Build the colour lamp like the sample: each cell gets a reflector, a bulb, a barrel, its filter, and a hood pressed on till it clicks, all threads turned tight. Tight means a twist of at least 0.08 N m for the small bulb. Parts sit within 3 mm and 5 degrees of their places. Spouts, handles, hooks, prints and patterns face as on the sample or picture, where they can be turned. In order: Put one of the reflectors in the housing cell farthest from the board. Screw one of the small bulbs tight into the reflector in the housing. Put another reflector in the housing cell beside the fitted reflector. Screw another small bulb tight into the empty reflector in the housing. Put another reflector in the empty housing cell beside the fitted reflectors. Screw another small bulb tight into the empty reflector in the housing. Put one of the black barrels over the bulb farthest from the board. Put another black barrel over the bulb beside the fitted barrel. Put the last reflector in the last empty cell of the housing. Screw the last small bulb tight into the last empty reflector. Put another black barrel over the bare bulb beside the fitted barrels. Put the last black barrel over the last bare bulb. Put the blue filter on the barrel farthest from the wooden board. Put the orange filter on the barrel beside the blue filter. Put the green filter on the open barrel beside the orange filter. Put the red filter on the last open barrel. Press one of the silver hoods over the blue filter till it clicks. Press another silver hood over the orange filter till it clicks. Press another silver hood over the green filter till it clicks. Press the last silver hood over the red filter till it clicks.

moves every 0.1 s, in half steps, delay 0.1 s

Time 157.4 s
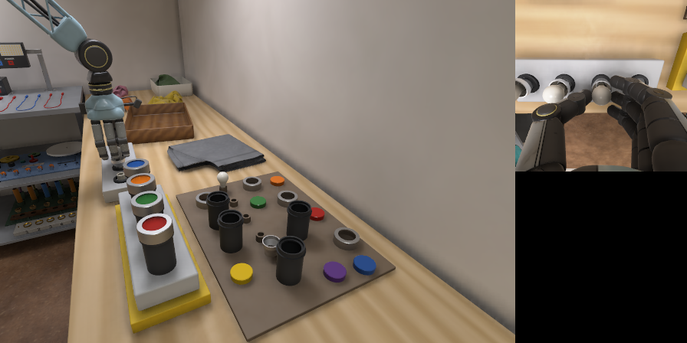C528 R394593455500600500531500405030t500473675i530523677m500526678r470523677e336439400

R503500496500594500500
R503500496500594500500
R503500496500594500500
R503500494500594500500e457538502
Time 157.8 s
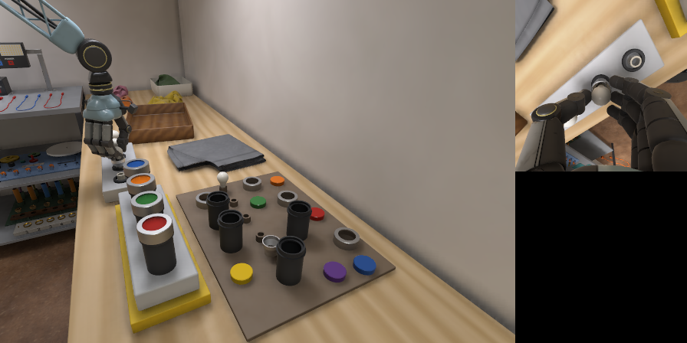C528 R394593455500600500465500406030t500472676i530522677m500526678r470523677e327446401

R501502494500592500500
R501502494500590500500
R501502494500590500500
R501500494500590502500t500508498
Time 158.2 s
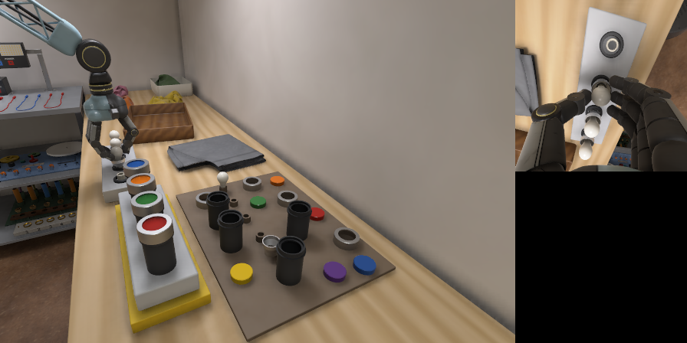C528 R394593455500600501415501447030t500472676i530522677m500526678r470523677e319453402

R499500494500590502500
R499502494498590502500
R499502494498592500500
R497502495500592500500
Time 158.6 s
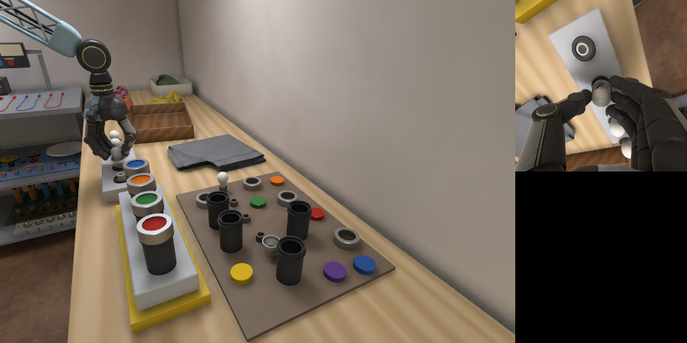C528 R394593455500600500400500510030t500473675i530522677m500526678r470523677e313459402

R497500495500590500500
R497502495500588502500i500499500m500494499r500499500
R499502496500586502500
R497502495500586502500m500493498
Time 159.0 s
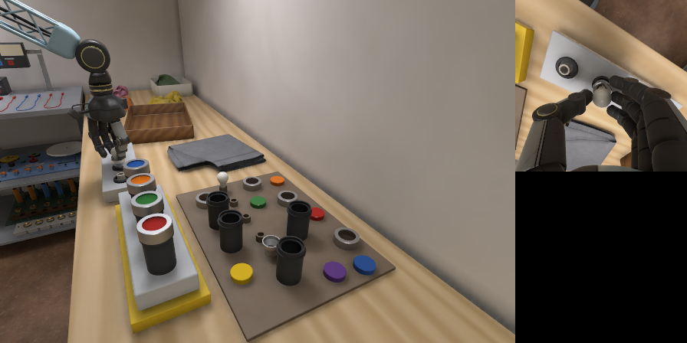C528 R394593455500600500426500567030t500474675i530521677m500527679r470522677e309465403

R496502497500586500500i500499500m500492498r500499500e480530500
R496502497500588500500
R498502498500588500500
R498502498500582502500
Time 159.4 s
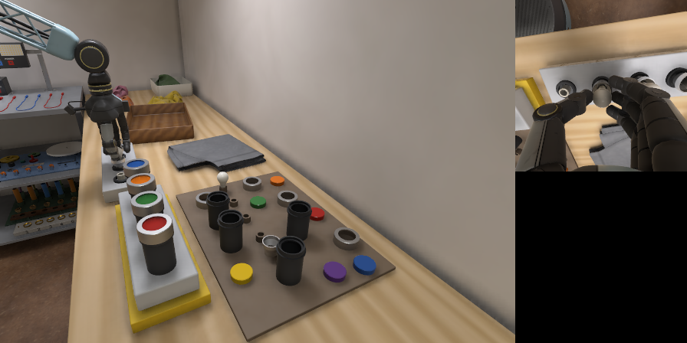C528 R394593455501600500480500598029t500474675i530521677m500528679r470521677e305471403

R498500498500552502500
hold
R500500498500502500500
hold
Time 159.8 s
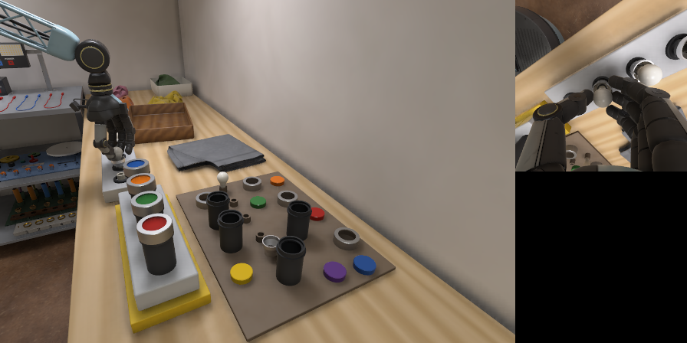C528 R394593455500600500511500599029t500475675i530520677m500528679r470521677e303473403

Rt500504499m500493498
Rt500501500m500498500
Rt500499500m500501500
R500500500500498500500i500501500r500501500
Rt500499500i500502500r500502500
R500500500500496500500t500498500m500501500
R500500500500490500500t500496500i500504500m500503500r500504500
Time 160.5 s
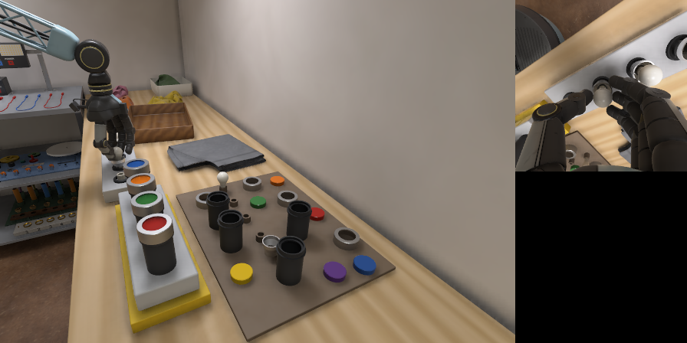C528 R394593455500600500509500600033t500474675i530522677m500530679r470522677e303473403

R500500500500478500500t500495500i500507500m500504499r500506500
R500500500500464500500i500507500m500502499r500506500
R500500500500444500500t500497500i500505501m500499499r500505501e506492501
R500500500500426500500i500503501m500498500
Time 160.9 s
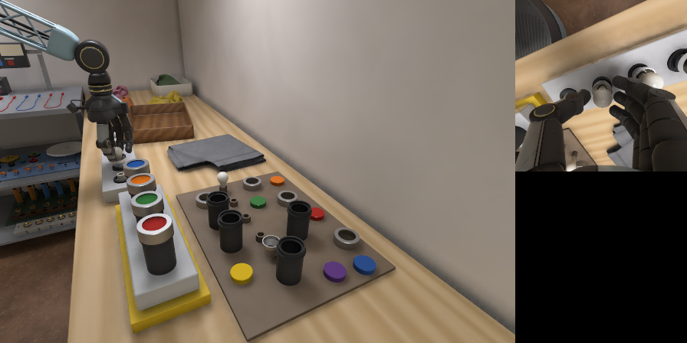C528 R394593455500600500490500599040t500469675i530528677m500533678r470528677e304472403

R500500500500414500500
R502500500500412500500
R502500498500412500500t500499500
R500498500500414498500
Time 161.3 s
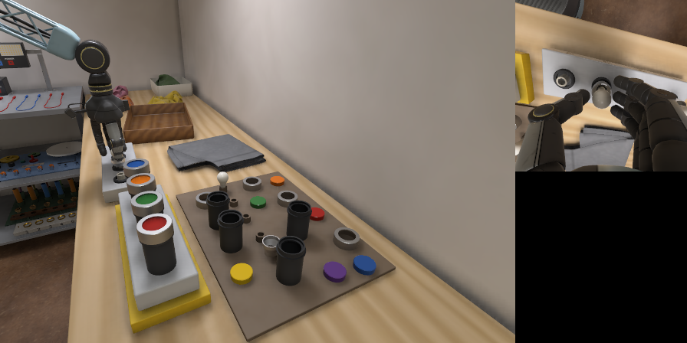C528 R394593455500600500435500576039t500468676i530530678m500531678r470530678e307468403

R500498500500414498500
R500500500500412500500
R502500500498410500500e518478499
R502500500498410500500
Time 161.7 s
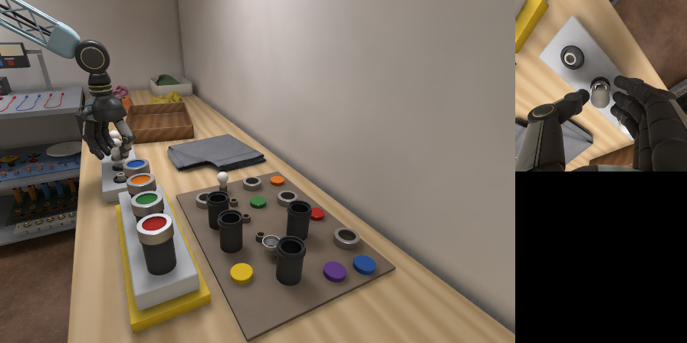C528 R394593454500600500403500523040t500467676i530530678m500531678r470530678e311462403

R498498500500410500500
R500498500500410500500
R502498500500410500500
R500500500500410500500
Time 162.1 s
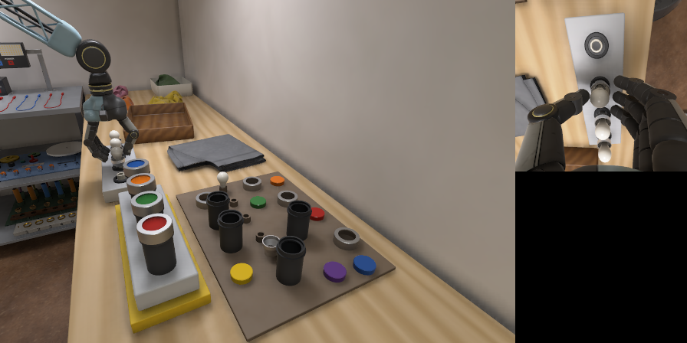C528 R394593454500600500408500460040t500467676i530530678m500531678r470530678e316456402

R500500500500410500500
R500500500500408500500e527472497
R500500500500406500500
R500498500500406500500
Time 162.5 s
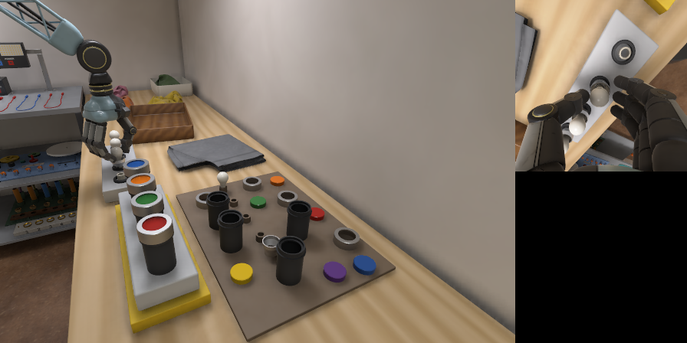C528 R394593455500600500452500412040t500467676i530530678m500531678r470530678e322450402

R502498500500406500500
R500500500500406500500
R498500500500404500500
R500498500500402500500
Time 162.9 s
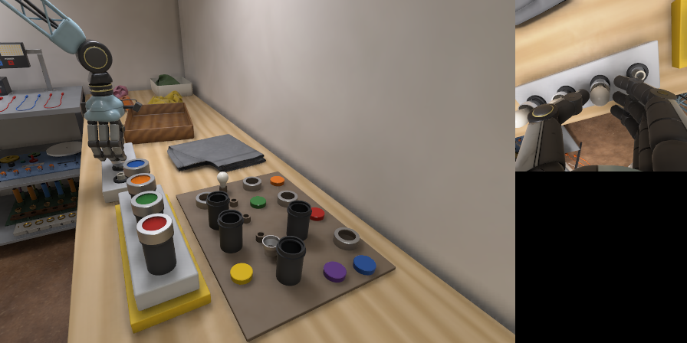C528 R394593455500600500517500402040t500467676i530530678m500531678r470530678e330444401

R500498500500402500500
R500500500500402500500
R500500500500402500500
R500498500500400500500
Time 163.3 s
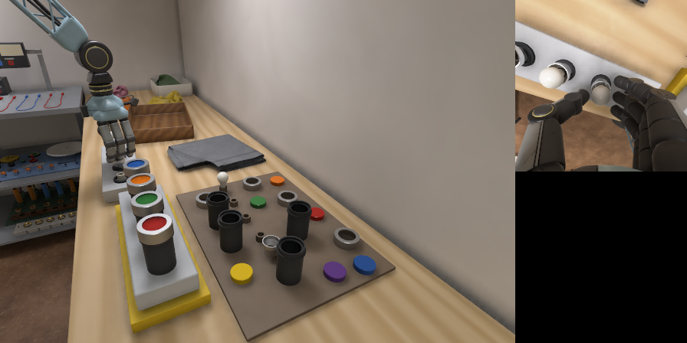C528 R394593455500600500577500436040t500467676i530530678m500531678r470530678e340437400

R500498500500406500500
R500498500502442500500
hold
R500500498500498500500
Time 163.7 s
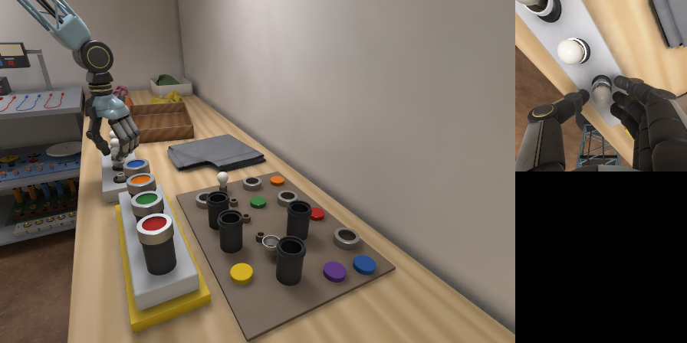C528 R394593455500600500599500484040t500467676i530530678m500531678r470530678e349433399

hold
hold
R498500500500502500500t500501500i500498500m500497500r500498500
R496500501500504500500t500505500i500494500m500494500r500495500
R496500501500506500500t500508500i500491500m500491500r500491500
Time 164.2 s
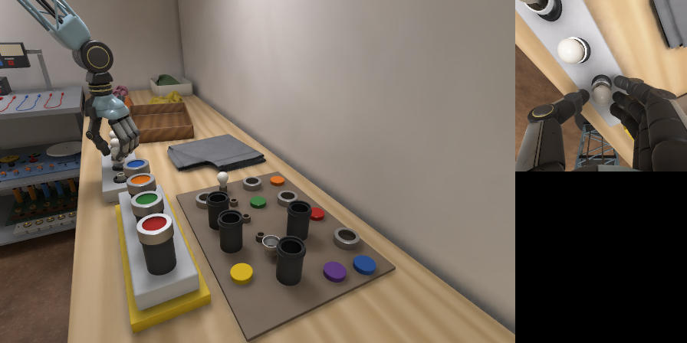C528 R394593454500600500599500484040t500467676i530530678m500530678r470530678e349433399

R500500500500510500500t500511500i500489500m500499500r500489500
R500500500500520502500t500510500i500495500m500500499r500495500
R498500502500536502500t500499500i500495500r500495500
R500500502500564500500t500502498i500499499m500493498r500499499
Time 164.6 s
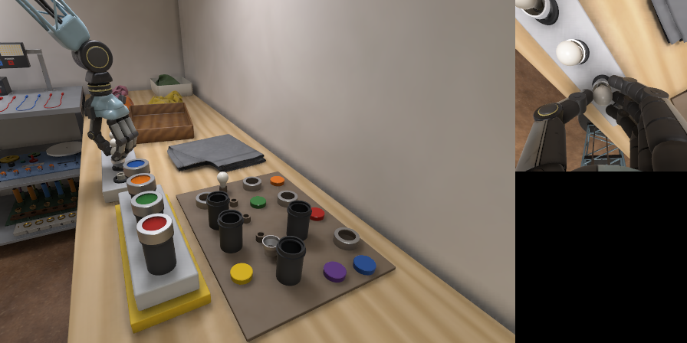C528 R393593455500600500597500476031t500475676i530520678m500530679r470520678e348433399

R502502500500588500500t500509496i500495498m500488497r500496498
R502502500500598500500t500517494i500493497m500486497r500493497
R502500500500600500500t500518494i500493498m500487497r500493498
R502500500500600500500t500518493i500495498
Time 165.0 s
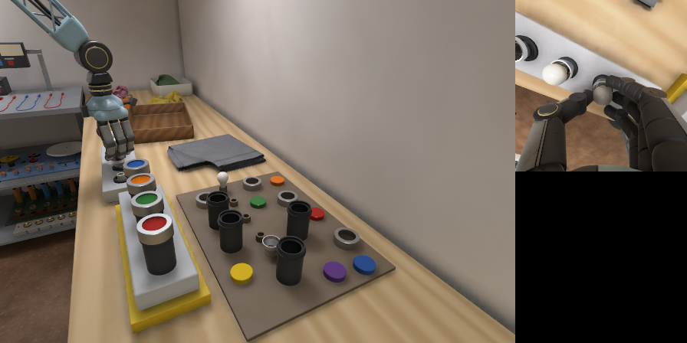C528 R393593455500600500570500428028t500476675i530515676m500528678r470516676e340437400

R504500499500600500500i500497499m500486496r500497499
R505500495500598500500t500518493m500485496
R505500495500596500500e452538505
R503500492500594500500
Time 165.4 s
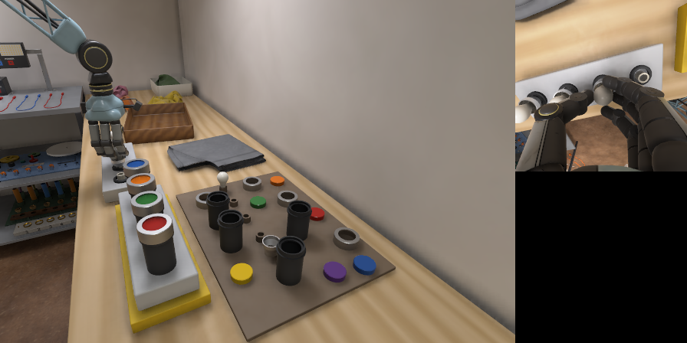C528 R394593456500600501506501400028t500477675i530510675m500528678r470511675e330444401

R503500492498594500500
R504502491498594500500
R502502490500594500500
R502500488500592500500
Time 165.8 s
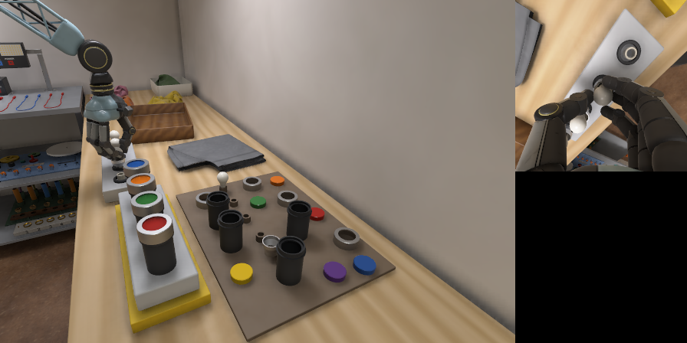C528 R394593456500600500442500418028t500476675i530510675m500528678r470511675e321451402

R500502488500590502500
R500502488498590502500
R498500487498590502500
R498502487498590502500
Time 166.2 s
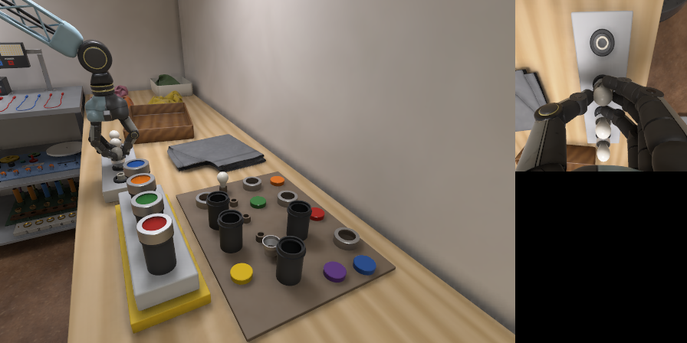C528 R395593456500600501405500470028t500476675i530510675m500528678r470511675e316457403

R496502487500590502500
R494502489500590500500
R494502489500588500500
R492502490498588502500
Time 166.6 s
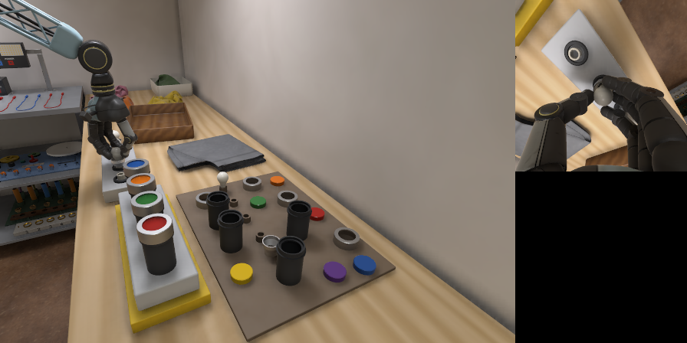C528 R395593455500600501406500534028t500477675i530510675m500528679r470511675e311463403

R492502490500588502500
R491502492500586502500e478528498
R492502497500576502500
R498502502500562502500
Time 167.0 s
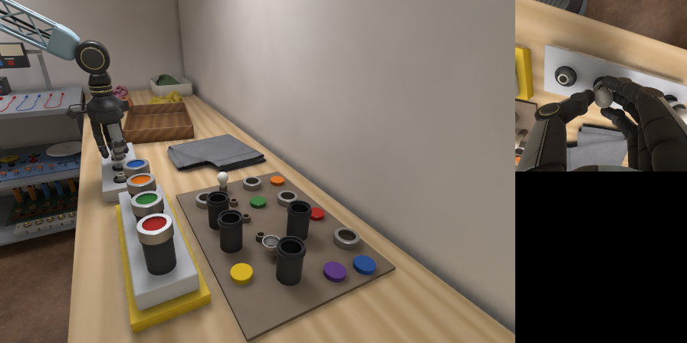C528 R394593454500600500443500582028t500478675i530510675m500529679r470511675e306468403

R500502502500542500500
R500500502500526500500t500515494m500483495
R500500500500496500500
hold
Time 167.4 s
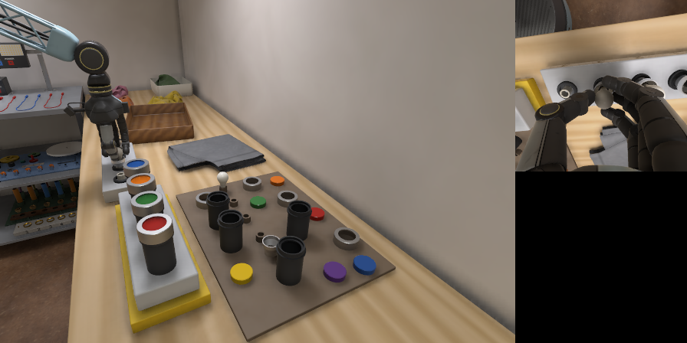C528 R394594454500600500472500596027t500479675i530510675m500529679r470511675e304471403

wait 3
Rt500511496i500499500m500486496r500499500
R502498500t500504499i500499500m500495499
Rt500499500i500501500m500501500r500501500
hold
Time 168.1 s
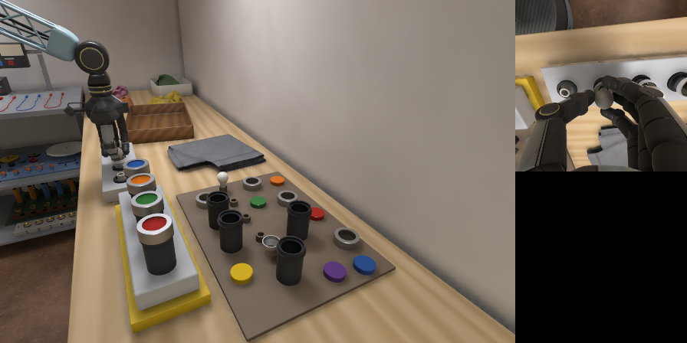C528 R394593454500600500468500595028t500478675i530509675m500530679r470510675e305471403

Rt500499500i500502500r500502500
R500498500i500502500m500501500r500502500
Rt500498499i500504500m500503499r500504500
Rt500492500i500511502m500506499r500511502
Rt500487500i500518502m500507499r500517502
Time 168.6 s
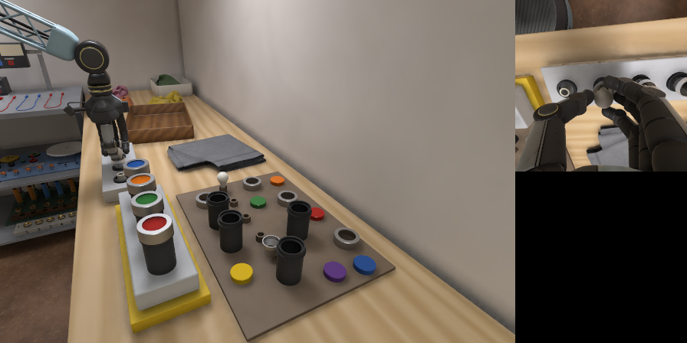C528 R394593454500600500468500595034t500475675i530513675m500533679r470514675e305471403

Rt500486501i500520503m500508500r500519503
Ri500516502m500505500r500515502
Rt500495501m500502500r500509501
Rt500499500i500504500m500499499
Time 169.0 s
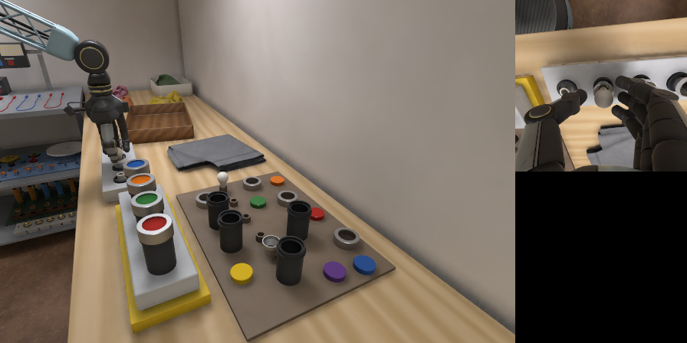C528 R394593454500600500468500595055t500462675i530534678m500541679r470534678e305470403

R502490500t500497500i500505500m500502499r500505500
R504478499t500493500i500507500m500506500r500508500
R516458493t500490500i500510500m500510500r500510500
R532440483t500488500i500511500m500511500r500511500
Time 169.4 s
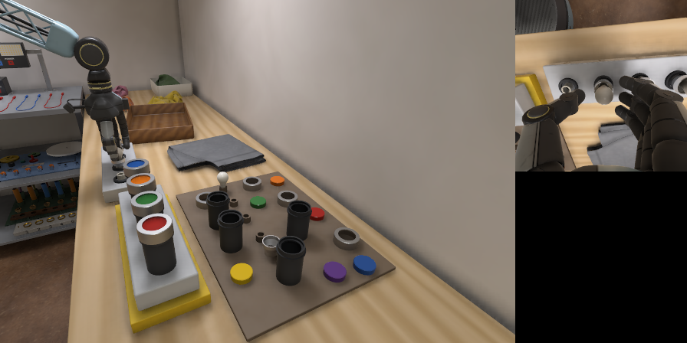C528 R395590454500600500468500595062t500458676i530540678m500544678r470541678e305469402

R560434470m500507500
R589442457t500495500m500502500
R609458449500498500500m500499500
R616474444e575484534
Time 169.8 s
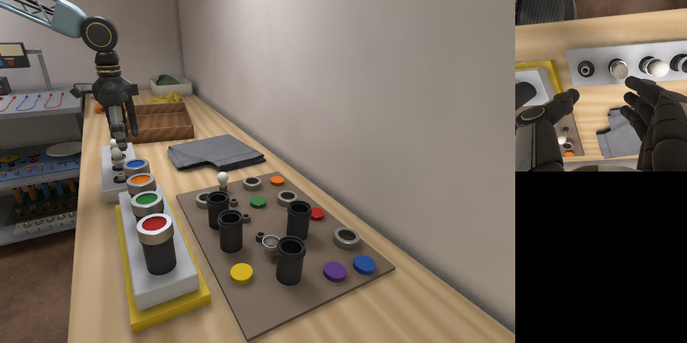C528 R408578447500600500467500595079t500449676i530549678m500552678r470549678e311461402

R620486443
R623496441498500500500m500499500
R623502441498498500500
R621506441
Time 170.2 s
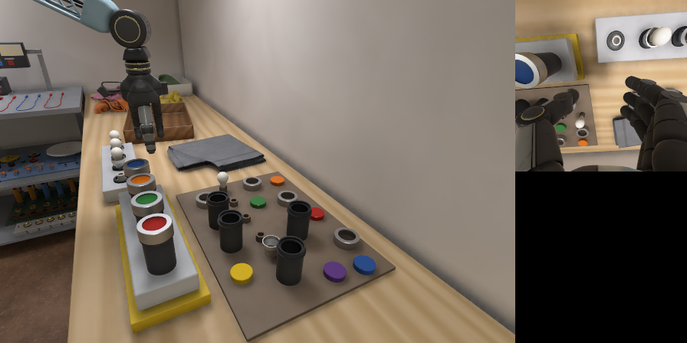C528 R433575435500600500466499594079t500448676i530550678m500551678r470550678e328458409

R620508443
R620512443
R621514441
R621516441500498498500
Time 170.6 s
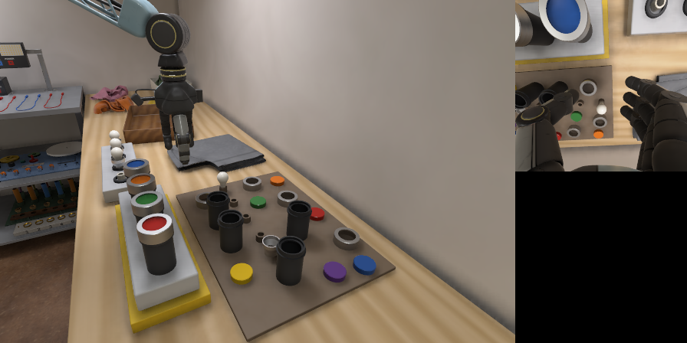C528 R458578423499600500466500594078t500448676i530550678m500551678r470550678e351459417

R621516441e614524519
R621518441e615528515
R620516443e619526508
R618516442500498500500e620528502
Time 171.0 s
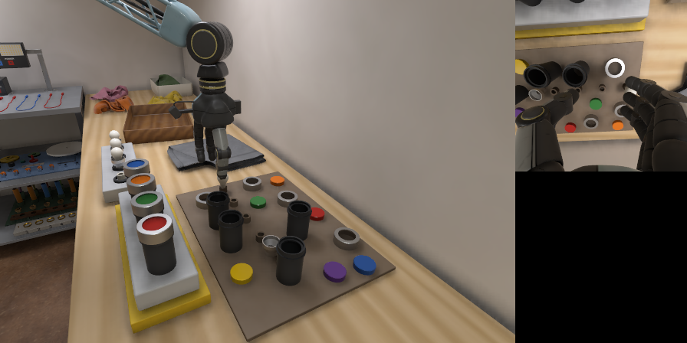C528 R483581411500600500465500594078t500448676i530550678m500550678r470550678e375463421

R618518442
R618520442
R618520442
R616520442500498498500
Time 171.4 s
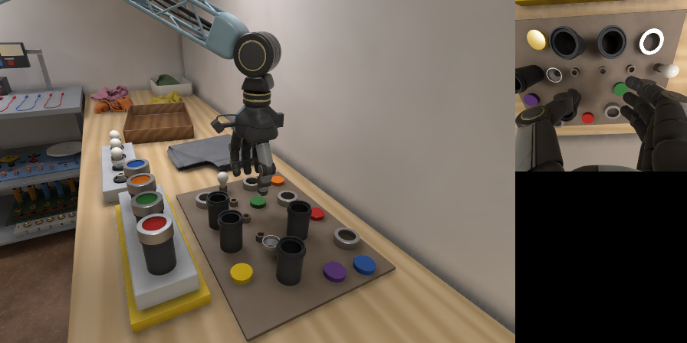C528 R507585399499600500464500593078t500448676i530550678m500550678r470550678e400469420

R605522448
R587520457
R560518470
R538514483
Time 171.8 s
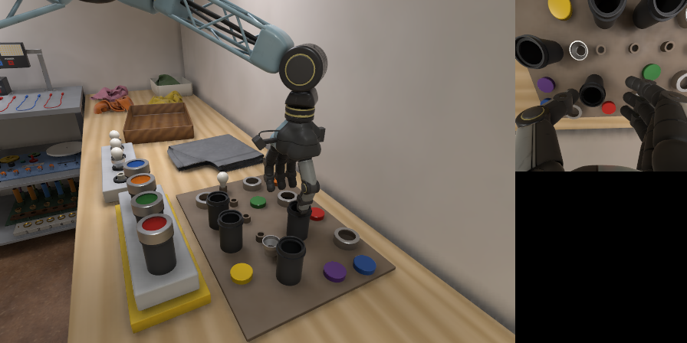C528 R527589388499600500463500593078t500448676i530550678m500550678r470550678e422476415

R518508491
hold
hold
hold
